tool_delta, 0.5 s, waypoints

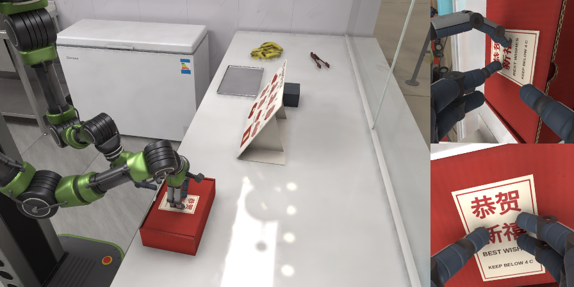R -116 765 745, 4 100 2, -32 3 -95, 25, tips 0 -21 145, 12 22 148, -12 21 149. L -198 728 782, 83 51 -25, -49 86 14, 32, tips 0 25 145, 12 -24 147, -12 -24 147. Base. Camera 1661, -1 60 80, 100 1 0

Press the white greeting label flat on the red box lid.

R528497506501500498498t500500500i500497498m500498498 L401490471510499471528t500514500i500486500m500486500 B500500500
